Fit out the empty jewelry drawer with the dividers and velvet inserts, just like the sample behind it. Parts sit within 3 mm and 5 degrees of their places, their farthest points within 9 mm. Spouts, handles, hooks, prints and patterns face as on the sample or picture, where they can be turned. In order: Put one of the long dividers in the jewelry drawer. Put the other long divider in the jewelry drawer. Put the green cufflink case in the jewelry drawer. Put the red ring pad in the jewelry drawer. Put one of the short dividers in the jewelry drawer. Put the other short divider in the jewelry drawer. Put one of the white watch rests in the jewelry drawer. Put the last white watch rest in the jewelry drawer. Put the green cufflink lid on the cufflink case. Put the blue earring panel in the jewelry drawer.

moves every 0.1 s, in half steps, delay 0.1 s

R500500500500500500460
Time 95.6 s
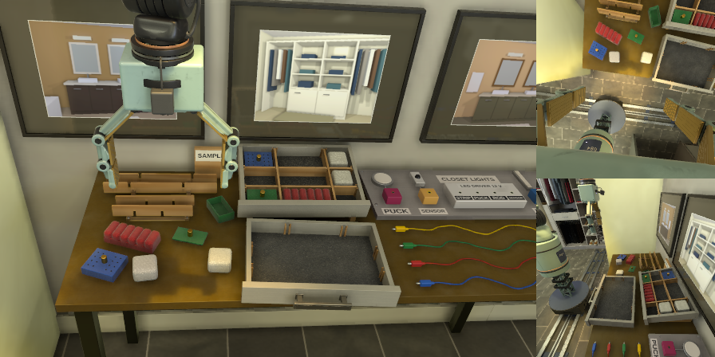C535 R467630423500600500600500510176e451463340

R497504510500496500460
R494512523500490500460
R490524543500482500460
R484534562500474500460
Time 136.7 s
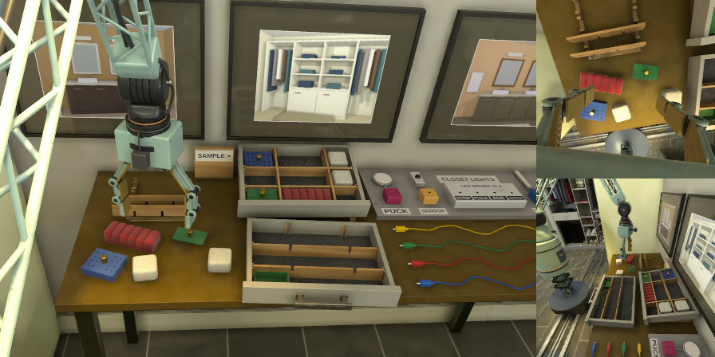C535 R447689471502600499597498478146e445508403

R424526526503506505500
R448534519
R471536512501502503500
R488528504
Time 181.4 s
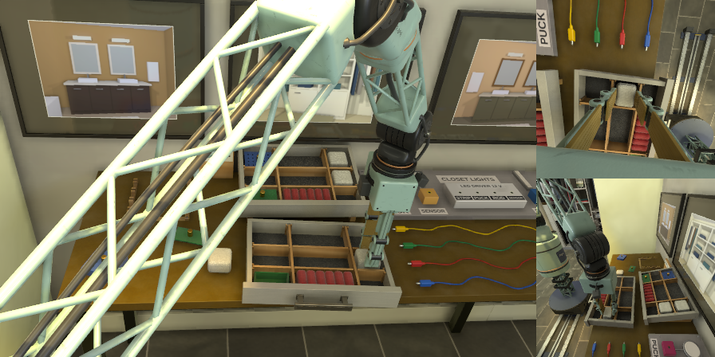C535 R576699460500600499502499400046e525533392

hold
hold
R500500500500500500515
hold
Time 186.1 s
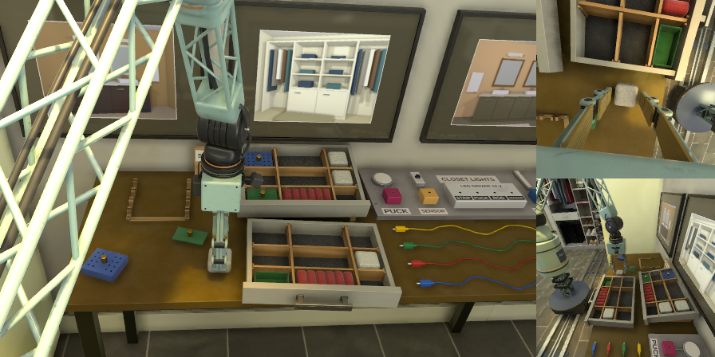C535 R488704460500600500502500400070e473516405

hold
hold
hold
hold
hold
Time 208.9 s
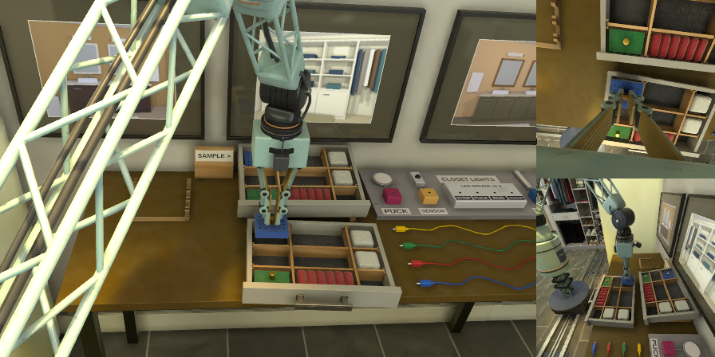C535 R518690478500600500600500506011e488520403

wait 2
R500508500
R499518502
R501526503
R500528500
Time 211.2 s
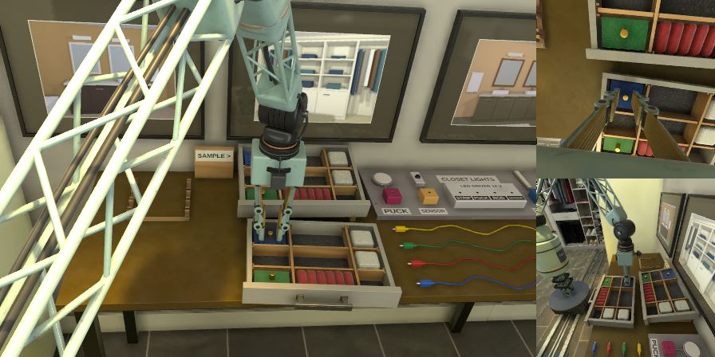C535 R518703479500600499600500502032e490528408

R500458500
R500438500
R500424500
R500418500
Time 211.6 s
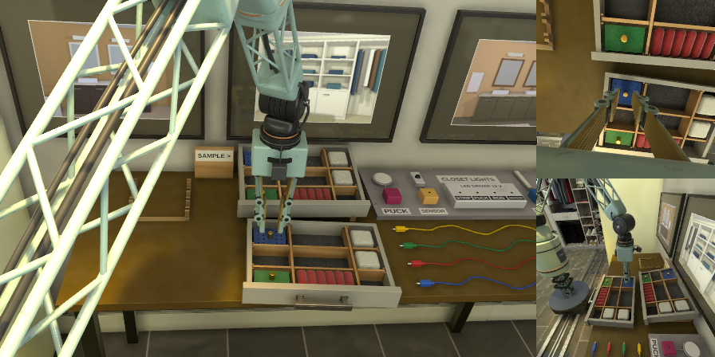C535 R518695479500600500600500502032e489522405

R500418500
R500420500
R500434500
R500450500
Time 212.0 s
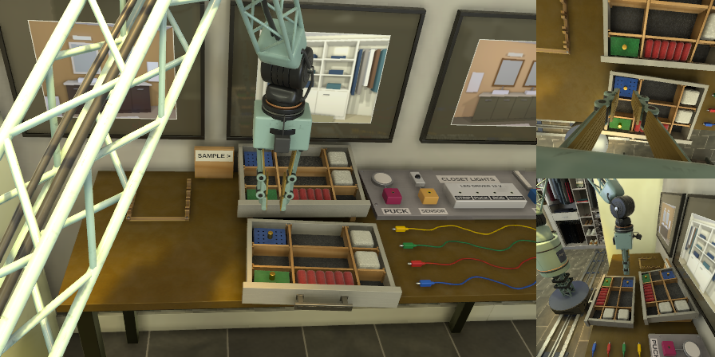C535 R518676479500600500600500502032e486512398

R502468501
R500482500
R500494500
hold
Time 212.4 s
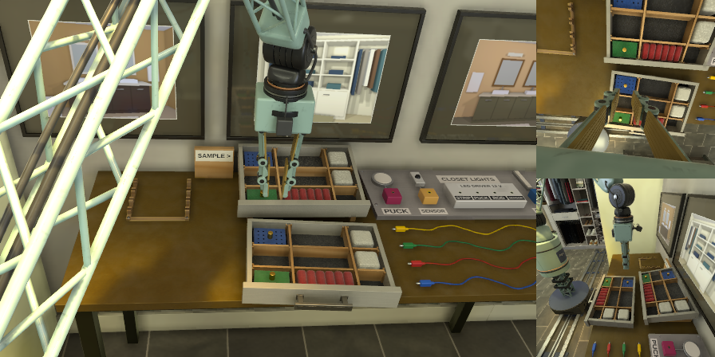C535 R518668479500600500600500502032e485508395

hold
hold
hold
hold
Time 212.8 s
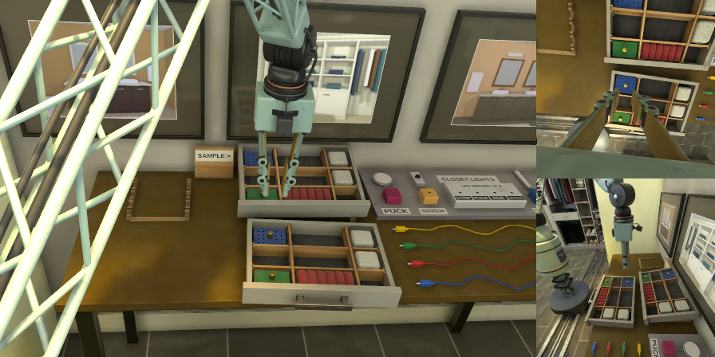C535 R518668479500600499600500502032e485508395

hold
hold
hold
hold
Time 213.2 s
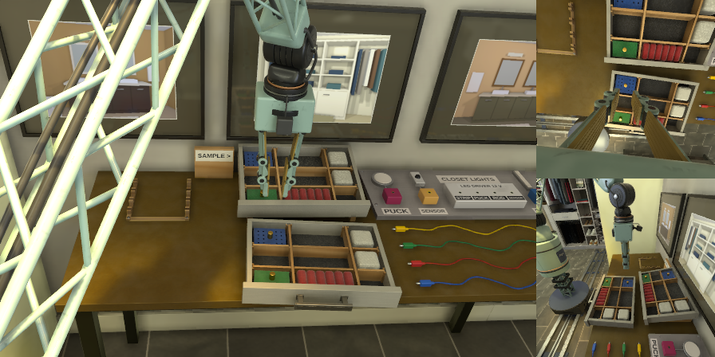C535 R518668479500600499600500502032e485508395

done
